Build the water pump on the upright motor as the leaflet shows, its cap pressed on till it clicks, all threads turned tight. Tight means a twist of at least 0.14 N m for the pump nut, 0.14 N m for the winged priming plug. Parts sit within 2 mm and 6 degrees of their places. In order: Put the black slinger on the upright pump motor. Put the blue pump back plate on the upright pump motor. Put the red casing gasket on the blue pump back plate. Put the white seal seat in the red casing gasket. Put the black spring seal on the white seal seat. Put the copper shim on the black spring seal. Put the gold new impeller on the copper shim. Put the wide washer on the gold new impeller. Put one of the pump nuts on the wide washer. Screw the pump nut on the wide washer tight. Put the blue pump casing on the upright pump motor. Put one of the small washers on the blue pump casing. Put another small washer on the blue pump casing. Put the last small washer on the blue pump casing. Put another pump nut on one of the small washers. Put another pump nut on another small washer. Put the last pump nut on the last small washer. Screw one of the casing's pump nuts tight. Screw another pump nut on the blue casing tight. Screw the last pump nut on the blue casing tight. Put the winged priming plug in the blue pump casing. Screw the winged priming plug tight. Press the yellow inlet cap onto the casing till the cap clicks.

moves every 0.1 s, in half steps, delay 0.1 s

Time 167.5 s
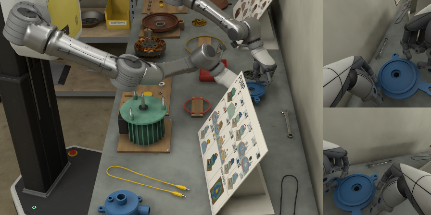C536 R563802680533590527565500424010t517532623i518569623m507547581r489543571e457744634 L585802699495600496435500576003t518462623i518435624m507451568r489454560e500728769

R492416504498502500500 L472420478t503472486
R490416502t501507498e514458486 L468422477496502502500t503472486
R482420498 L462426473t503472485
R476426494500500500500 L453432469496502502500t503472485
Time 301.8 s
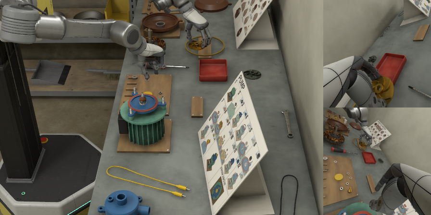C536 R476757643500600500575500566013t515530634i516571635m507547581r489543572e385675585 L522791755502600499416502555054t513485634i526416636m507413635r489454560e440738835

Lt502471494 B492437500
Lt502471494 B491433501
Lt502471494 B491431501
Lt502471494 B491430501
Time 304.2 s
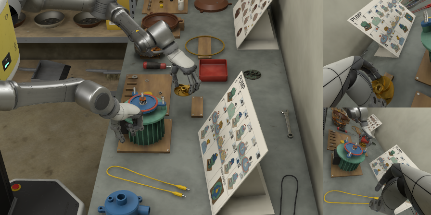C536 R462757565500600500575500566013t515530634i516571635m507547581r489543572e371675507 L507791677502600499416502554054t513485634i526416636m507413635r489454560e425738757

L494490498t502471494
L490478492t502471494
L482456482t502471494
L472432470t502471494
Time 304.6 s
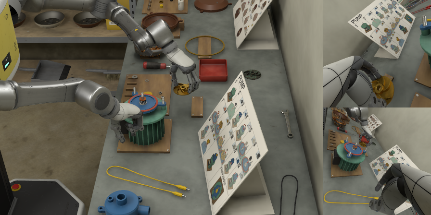C536 R462757565500600500575500566013t515530634i516571635m507547581r489543572e371675507 L505787675502600499416502554054t513485634i526416636m507413635r489454560e425737758

L465414463t502471494
L461408459t502471494
L459410457t502471494
L455412453t502471494
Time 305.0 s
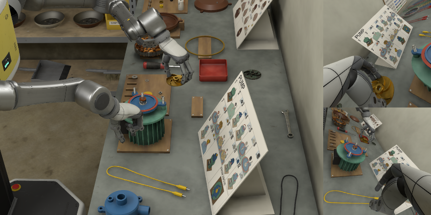C536 R461757564500600500575500566013t515530634i516571635m507547581r489543572e371675507 L497767665502600499416502554054t513485634i526416636m507413635r489454560e429730756

L449424445t502470494e524464474
L441444435t502471494e525474464
L433468425t502471494e523492456
L429488421t502471494e521506448
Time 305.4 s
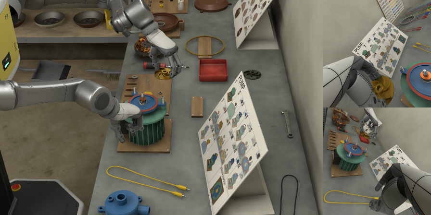C536 R461757564500600500575500566013t515530634i516571635m507547581r489543572e371675507 L486758653502600499416502554054t513485634i526416636m507413635r489454560e433725750

L429498421t502471494
L431502425t502471494
L441504437t502471494
L457500457t502471494
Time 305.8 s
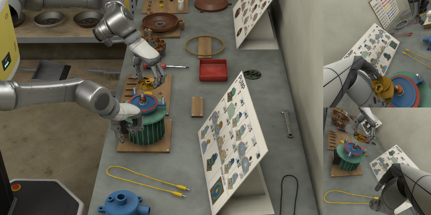C536 R462757564500600500575500566013t515530634i516571635m507547581r489543572e371675507 L471758636502600499416502554054t513485634i526416636m507413635r489454560e437728738

L476500476t502471494
L488498492t502471494
Lt502471494
Lt502471494
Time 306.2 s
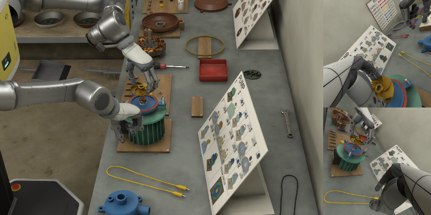C536 R462757565500600500575500566013t515530634i516571635m507547581r489543572e371675507 L469758634502600499416502554054t513485634i526416636m507413635r489454560e438729735

L498496502500502500500t502471494
Lt502471494
Lt502471494
L500504502t502471494
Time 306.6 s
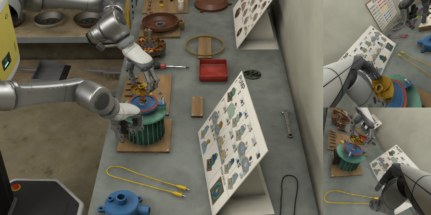C536 R462757564500600500575500566013t515530634i516571635m507547581r489543572e371675507 L469758633502600499417502555054t513485634i526416636m507413635r489454560e438729735

L500518502498500500500t502471494
L500528500t502471494
L498528502t502471494
L498520502t502471494
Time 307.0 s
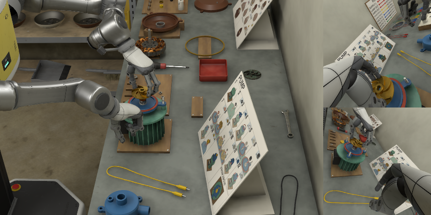C536 R462757564500600500575500566013t515530634i516571635m507547581r489543572e371675507 L470763633501600499417502555054t513485634i526416636m507413635r489454560e436732735

L498508502t502471494
L498502502t502471494
Lt502471494
Lt502470494
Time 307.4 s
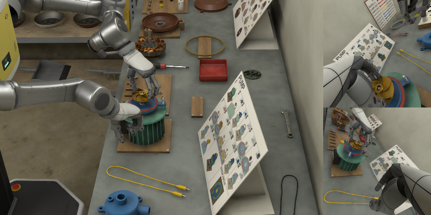C536 R461757564500600500575500566013t515530634i516571635m507547581r489543572e371675507 L470765633502600499417502555054t513485634i526416636m507413635r489454560e436733735

L498500502t502470494
L498502502t502470494
L498506502t502470494
L498508502t502470494
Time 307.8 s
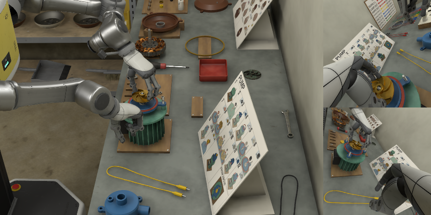C536 R461757564500600500575500566013t515530634i516571635m507547581r489543572e371675507 L470766633501600499417502555054t513485634i526416636m507413635r489454560e436734735

L498510502t502470494
L498508502t502474495i498513498m499512497r500500501
Lt500486498i499504499m500505498r500501505
L498500502t499501500i499494500m500497500r500501506
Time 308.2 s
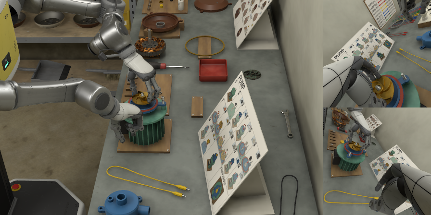C536 R461757564500600500575500566013t515530634i516571635m507547581r489543572e371675507 L470768633501600499417502555054t513485634i526416636m507413635r489454562e435735735

Lt499507500i500490500m500494500r500503508
Lt499508500i500489500m500493500r500502507
Lt499508500
Lt499506500i500499500m500499500
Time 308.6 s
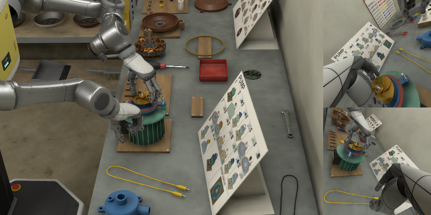C536 R462757564500600500575500566013t515530634i516571635m507547581r489543572e371675507 L470768633501600499417502555070t512492634i526405635m507406635r489457571e435735735

hold
hold
Lt500498500
Lt501497500
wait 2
Lt500498500
L498488502
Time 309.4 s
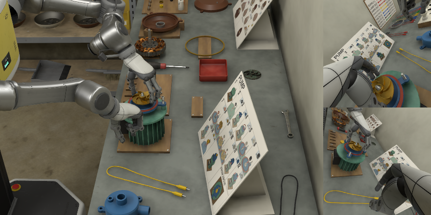C536 R461757564500600500575500566013t515530634i516571635m507547581r489543572e371675507 L470768633501600499417502555070t511493634i526406635m507406635r489457571e435735735

L498474502t500498500
L498462502e510472498
L496458502
L498466502
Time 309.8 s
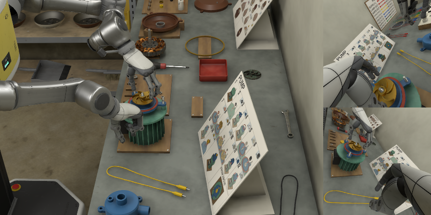C536 R462757564500600500575500566013t515530634i516571635m507547581r489543572e371675507 L470762633502600499417502555069t512491634i526406635m507406635r489457571e437731735

L498482502
hold
hold
hold
Lt500501500i500499500m500501500
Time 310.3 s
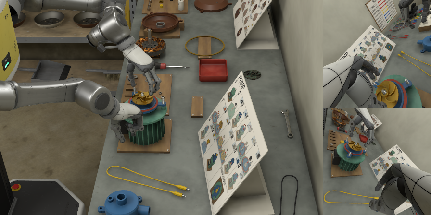C536 R462757564500600500575500566013t515530634i516571635m507547581r489543572e371675507 L470760633502600499417502555069t512492634i526406636m507407635r489457571e437729735

Lt499505501i497495501m499512498
Lt498511501i494488501m498536478
Lt497515500i493487500m499542458
Lt498513498i494489497m501530455
Li496494498
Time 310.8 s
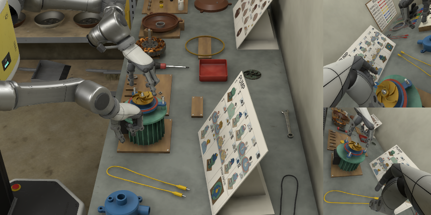C536 R462757564500600500575500566013t515530634i516571635m507547581r489543572e371675507 L470760633502600499417502555069t509506634i518392636m506451595r489457571e437729735

Lm501503489
Lm501501494
Lm500500495
L496498512500502500500t501494501i500504501
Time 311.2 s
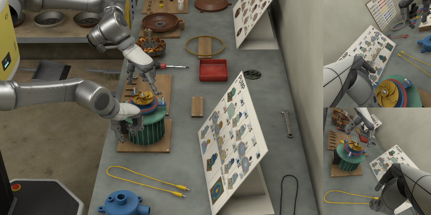C536 R462757564500600500575500566013t515530634i516571635m507547581r489543572e371675507 L470760633502600499417502555073t509510633i516388634m507453582r489457571e437729735

L494498526500506500500t502491501i500508501
L491498552500512500500t502489501i500510501
L487498578500520500500t502489500i500506499
L484496600500526500500t502490498i500504498
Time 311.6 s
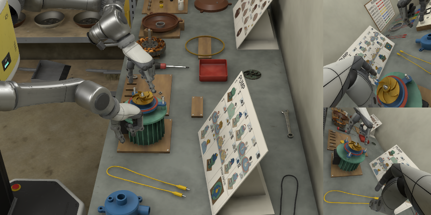C536 R462757564500600500575500566013t515530634i516571635m507547581r489543572e371675507 L468760643502600499422502562054t511498634i516401637m506453580r489457571e434729746

L482496608500528500500t502490495i500504499
L482504608500526502500t502491492i500507496
L482514606500524502500t503491490i500510493e436476603
L484528604500528502500t502491493i500510490e432474595
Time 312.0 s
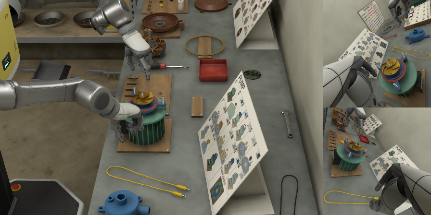C536 R461757565500600500575500566013t515530634i516571635m507547581r489543572e371675507 L465760662502600499433502574039t513486628i516408633m506453580r489457571e422725769

L484542600500534502500t502490496i500509491
L486554596500538502500i500509495
L485558592500534502500i501509499
L485560590500530502500i500504500
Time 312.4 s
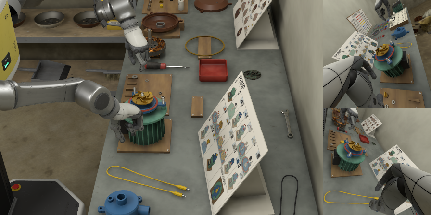C536 R461757565500600500575500566013t515530634i516571635m507547581r489543572e371675507 L462771685501600498456502590021t515475622i517422624m506453580r489457571e407721785

L485560590502530500500t500498500i500504500
L485558590502530500500t499503501i501505498m500500499r500500499
L485558590502528502500t500502500i500502500m501500500r500499500
L485558588500528502500t500498500r500500501
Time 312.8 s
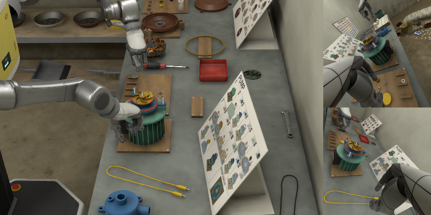C536 R461757565500600500575500566013t515530634i516571635m507547581r489543572e371675507 L459784704500600499476501597020t515476623i518427623m506453579r489457571e397717793

L485558588500530500500t501492498i501504499m500500499r500500499
L485558588502530500500t500499500i500499500m500500501r500501500
L485558586502530500500t500499500i500499500
L487548572502524500500m500500501r500500501
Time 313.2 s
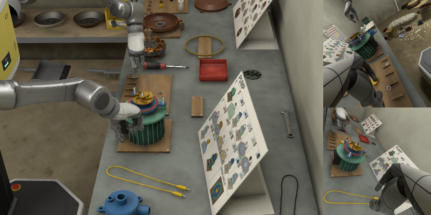C536 R461757565500600500575500566013t515530634i516571635m507547581r489543572e371675507 L456797722500600499497501600017t516473622i518426623m507453580r489457571e391719796

L491534552502518500500
L494518530502510500500
hold
Lt500501500
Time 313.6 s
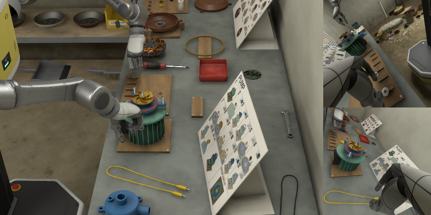C536 R462757565500600500575500566013t515530634i516571635m507547581r489543572e371675507 L455802730500600499505501600016t516472622i518426623m507453580r489457572e389721797

hold
hold
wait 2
L498498498
hold
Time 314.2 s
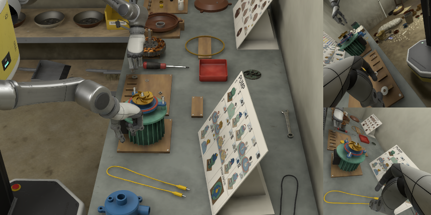C536 R462757565500600500575500566013t515530634i516571635m507547581r489543572e371675507 L455802730500600499505501600017t516473622i518426623m507453580r489457572e389721797

hold
hold
L500512500500502500500
L500526498
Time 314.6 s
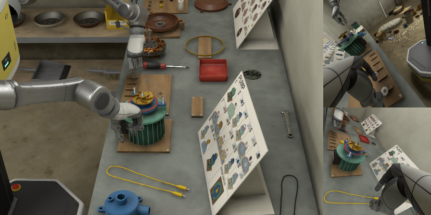C536 R461757565500600500575500566013t515530634i516571635m507547581r489543572e371675507 L455803730500600499506501600017t516473622i518426623m507453580r489457572e390721796

L498534498
L498534498e508518492
L498530498e510514492
L498522500
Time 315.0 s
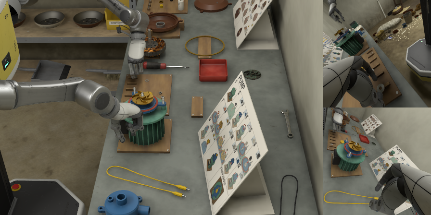C536 R462757565500600500575500566013t515530634i516571635m507547581r489543572e371675507 L455811729500600499506501600017t516473622i518426623m507453580r489457572e391725795

L498512500502500500500
hold
hold
Lt500499500i500501500
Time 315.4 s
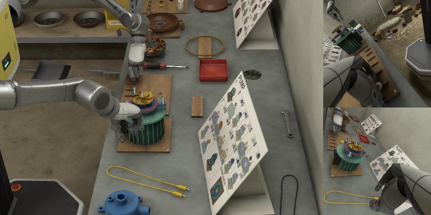C536 R461757565500600500575500566013t515530634i516571635m507547581r489543572e371675507 L455812729500600500506500600017t516473622i518426623m507453580r489457572e392726794

Lt501495500i500504500
hold
Lt501495500i501504500
Lt501496500i501504500
Lt501496500i501504500
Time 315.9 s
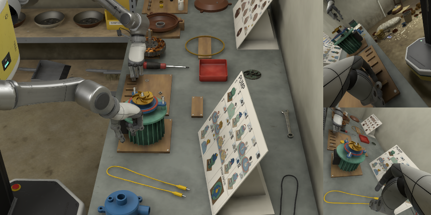C536 R462757565500600500575500566013t515530634i516571635m507547581r489543572e371675507 L455812729500600500506500600009t517467622i519431624m507453580r489457572e392726794

Lt500500501i499500500
Lt500498499i500502499m500500499r500500499
Lt500495498i500505498m500500496r500500497
Lt500495498i501505498
Lt500495499m500500496r500500497
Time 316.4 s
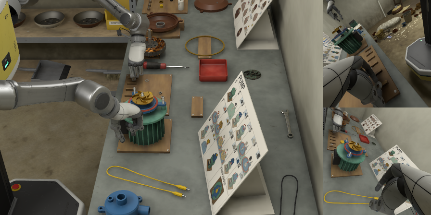C536 R461757565500600500575500566013t515530634i516571635m507547581r489543572e371675507 L455811729500600500506500600007t517466622i518433623m507453577r489457569e392726794

Lt500496499m500500497r500500497
Lt500496499m500500497r500500497
Lt500497500m500500497r500500497
hold
